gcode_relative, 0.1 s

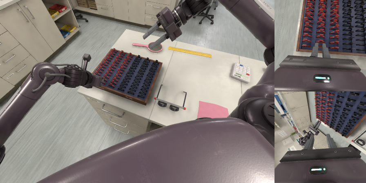R 511 -251 270, 14 77 -62, -38 -54 -75, 43. L 557 5 78, 45 -40 -80, -71 -71 -4, 13. Camera 119 -29 584, 48 -20 -85, -39 -92 0

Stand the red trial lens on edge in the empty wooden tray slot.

T2 G91 G1 X0.8 Y0.5 Z-1.8 A0.0 B0.0 C0.0 S7.6
